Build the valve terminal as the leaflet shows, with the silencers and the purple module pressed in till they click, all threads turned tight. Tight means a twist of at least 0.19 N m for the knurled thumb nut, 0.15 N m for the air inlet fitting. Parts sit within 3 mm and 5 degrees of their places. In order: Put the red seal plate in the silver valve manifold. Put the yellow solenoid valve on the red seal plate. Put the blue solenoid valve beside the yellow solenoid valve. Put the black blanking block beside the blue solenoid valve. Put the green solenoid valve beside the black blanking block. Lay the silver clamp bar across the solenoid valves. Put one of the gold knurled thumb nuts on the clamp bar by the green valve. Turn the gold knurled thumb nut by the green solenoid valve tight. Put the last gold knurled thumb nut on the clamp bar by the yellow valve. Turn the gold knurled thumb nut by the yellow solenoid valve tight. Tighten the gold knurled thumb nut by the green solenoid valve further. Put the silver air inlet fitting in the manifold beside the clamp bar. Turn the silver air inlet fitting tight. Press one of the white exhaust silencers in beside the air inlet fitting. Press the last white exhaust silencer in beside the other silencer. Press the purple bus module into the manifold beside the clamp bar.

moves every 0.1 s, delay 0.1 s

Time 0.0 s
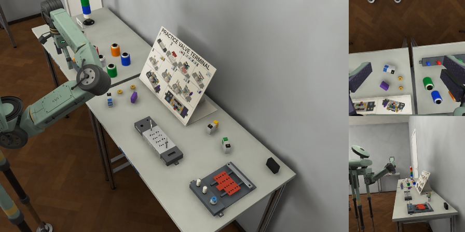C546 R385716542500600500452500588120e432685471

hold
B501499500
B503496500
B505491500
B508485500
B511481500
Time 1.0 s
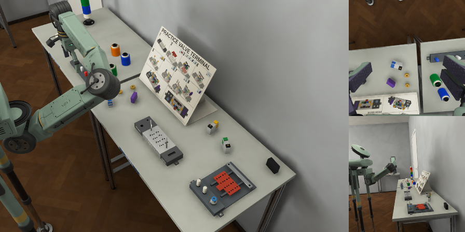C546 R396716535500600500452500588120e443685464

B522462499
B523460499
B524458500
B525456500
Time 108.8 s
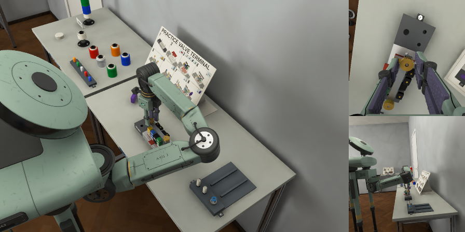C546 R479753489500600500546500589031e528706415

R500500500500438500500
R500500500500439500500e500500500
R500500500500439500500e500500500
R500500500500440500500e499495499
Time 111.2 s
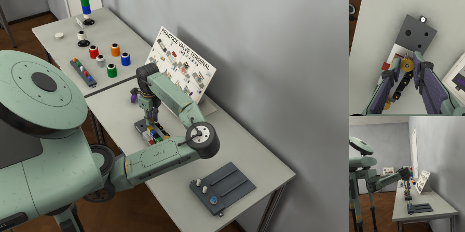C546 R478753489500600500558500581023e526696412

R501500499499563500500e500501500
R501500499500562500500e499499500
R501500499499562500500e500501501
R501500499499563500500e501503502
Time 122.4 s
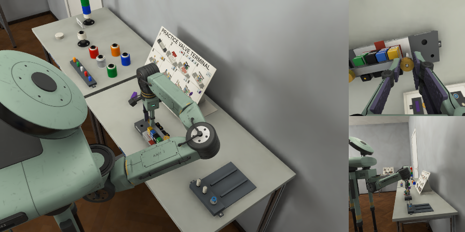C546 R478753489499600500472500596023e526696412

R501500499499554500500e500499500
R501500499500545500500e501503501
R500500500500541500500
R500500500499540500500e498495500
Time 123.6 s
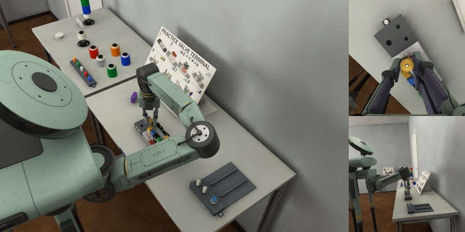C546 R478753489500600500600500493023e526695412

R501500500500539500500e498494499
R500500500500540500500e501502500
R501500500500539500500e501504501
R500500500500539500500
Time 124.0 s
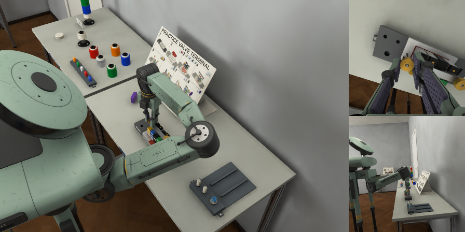C546 R478753489500600500580500440023e526696412

R500500500500540500500e500500500
R501500500500538500500e502505501
R501500500500524500500
hold
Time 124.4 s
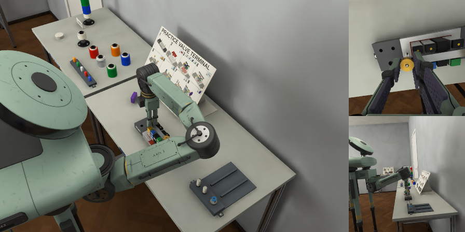C546 R478753489500600500536500407023e526696412

hold
hold
R500500500500501500510
R500500500500501500508
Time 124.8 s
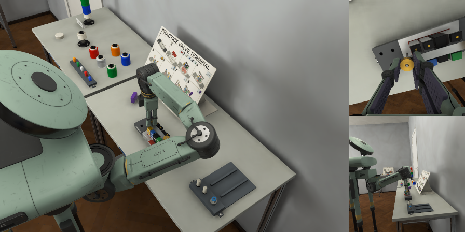C546 R478753489500600500529500404023e526696412

R500500500500500500500
hold
hold
hold
R500500500500480500500
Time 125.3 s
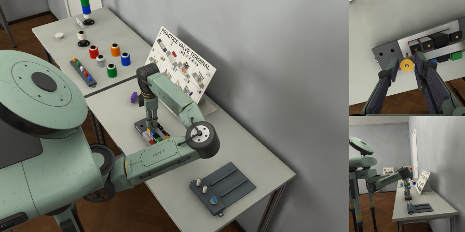C546 R479753489500600500528500404031e526696412

R500500500500461500500
R500500500500463500500
R500500500500478500469
R500500500500508500500e500500500
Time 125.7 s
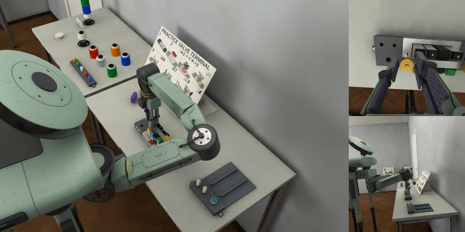C546 R479753489500600500566500424031e527700413

R500500500500536500500
R500500500500552500500
R501500500500554500500e497490497
R501500500500555500500e499498500
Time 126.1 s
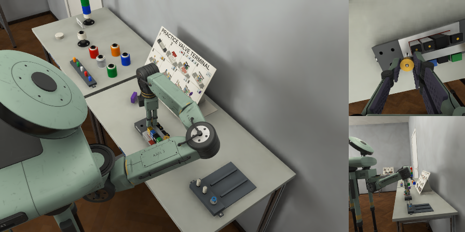C546 R478753489500600500522500402024e526696412

R501500500499552500500
R500500500500543500500
R500500500500530500500
R499500500500517500500
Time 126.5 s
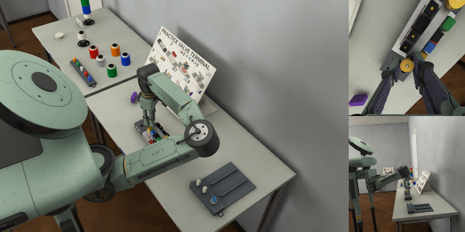C546 R479753489500600500458500409023e525693411

hold
R500500500
hold
R500500500500501500510
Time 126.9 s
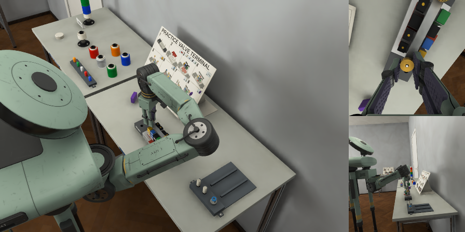C546 R479753489500600500450500414023e524691411

R500500500500501500508
hold
hold
hold
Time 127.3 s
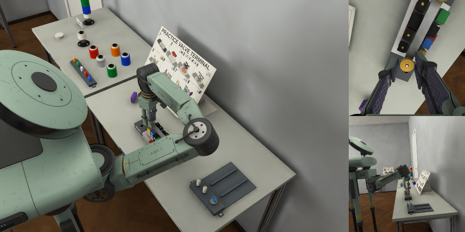C546 R479753489500600500449500414031e524691411

hold
R500500500500477500500e504512503
R500500500500454500500
R500500500500444500500
R500500500500445500500
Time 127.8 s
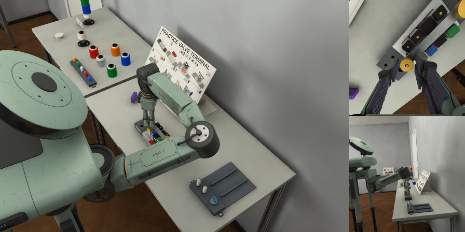C546 R479753489500600500488500401031e526695412

R499500500500444500500e506523507
R500501500500442500500
R500501500500443500500
R500500500500443500500e501508503
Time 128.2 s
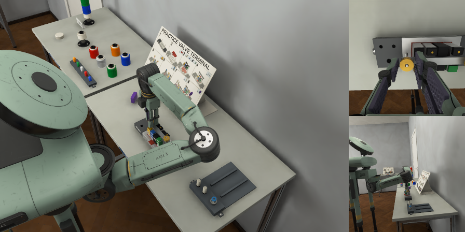C546 R479753489500600500563500423031e528704414

R500500500500443500500e500502501
R500500500500443500500
R499500499500443500500e500499499
R499501500500444500500
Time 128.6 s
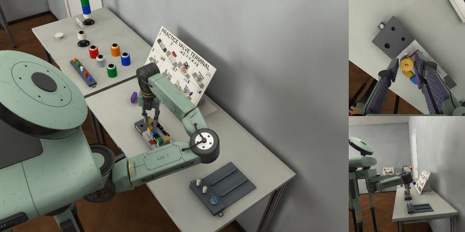C546 R478753489500600500600500494031e528707415

R500500500500444500500e500496498
R500500500500445500500e500496498
R501500500500458500500
R500500500500475500469
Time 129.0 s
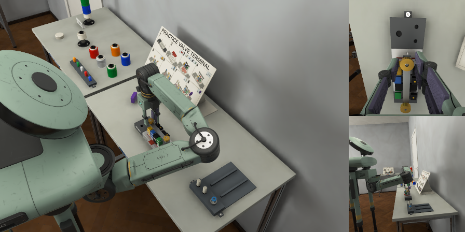C546 R478753489500600500575500566031e528706415

R500500500500502500500
R500500500500525500500
R500500500500536500500
R500500500500538500500
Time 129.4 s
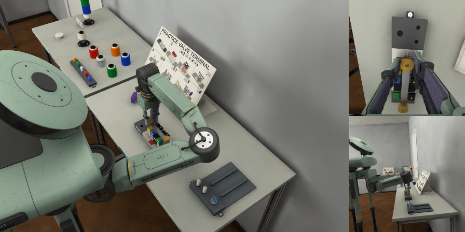C546 R478753489500600500581500558024e528706415

R500500500500538500500
R500500500500538500500
R501500499500539500500
R501500499500539500500
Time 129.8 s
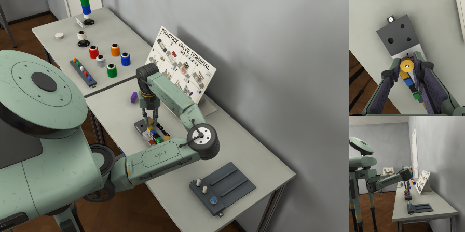C546 R478753489500600500600500508024e527700413

R500500500500538500500e497489497
R500500500500538500500e500502501
R500500500500539500500
R500500499500539500500e498495499
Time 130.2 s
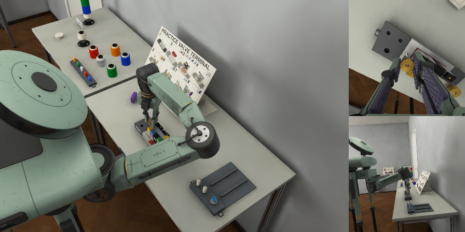C546 R478753489500600500590500456023e526696412

R500500498500539500500e500498498
R500500500500538500500e502505501
R501500500500538500500
R500500500500537500500e499498500
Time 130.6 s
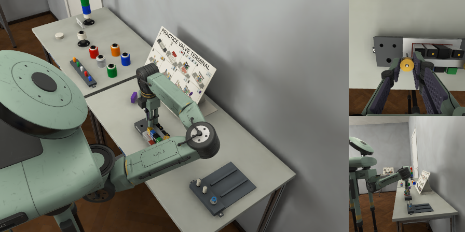C546 R479753489500600500554500416024e526696412

R499500499500524500500
hold
hold
hold
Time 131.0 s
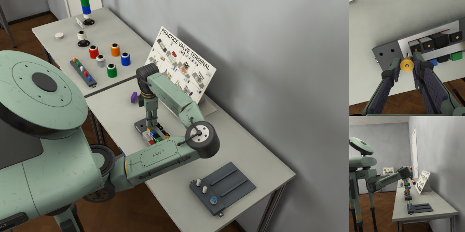C546 R479753489500600500529500404023e526695412

R500500500499519500500e499497500
R500500500499538500500e501503502
R500500500500547500500e501501500
R500500499500545500500
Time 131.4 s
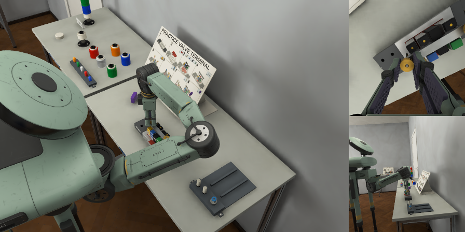C546 R479753489500600500495500400024e526696412

R501500500500538500500
R500500500500529500500
R500500500500516500500
hold
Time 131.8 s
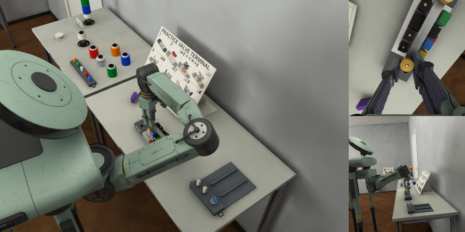C546 R479753489500600500450500414023e524692411

hold
R500500500500501500511
hold
hold
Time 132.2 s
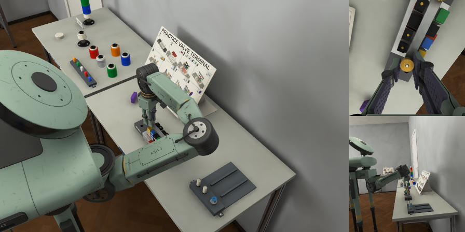C546 R479753489500600500448500415025e524691411

hold
hold
hold
R502487498500493500500
R504475495500484500500
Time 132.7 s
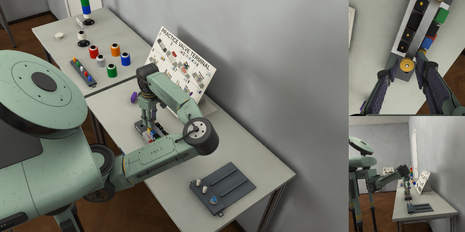C546 R479753489500600500447500415034e524691411

R506475491500468500500e505509492
R508482489500452500500e509520493
R509490488500443500500e511525494
R508493489500442500500e509523496
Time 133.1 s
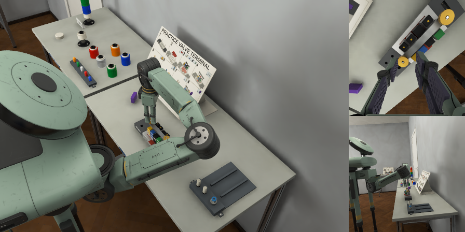C546 R481744486500600500488500401034e526694408

R507496490499442500500e506515495
R507498491499443500500e503507493
R506498491500442500500e501499489
R506498491500441500500e501499489
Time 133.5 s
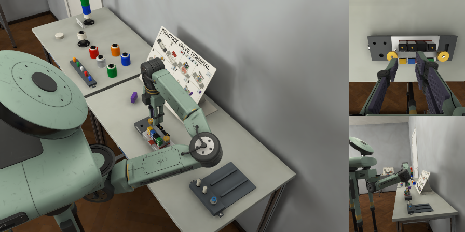C546 R484742482500600500565500424034e528701405

R506498491500442500500e501499488
R506499492500441500500e500498489
R506499492500441500500e501501490
R506499492500443500500e500499490
